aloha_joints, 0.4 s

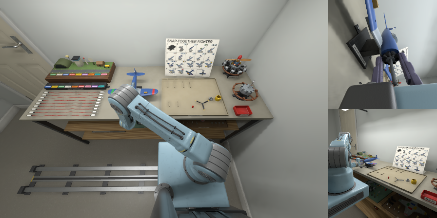R joints -58 68 1 101 90 -102 -68, 507 419 69, 100 1 0, 0 0 100, 33. Torso joints 550. Base. Camera 8 184 722, 53 0 -85, -1 -100 0
[-1.015, 1.183, 0.013, 1.767, 1.577, -1.785, -1.184, 0.46, 0.550, 0.000, 0.000, 0.000]

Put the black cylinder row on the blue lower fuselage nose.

[-1.012, 1.185, 0.013, 1.762, 1.573, -1.782, -1.186, 0.62, 0.549, 0.000, 0.000, 0.000]
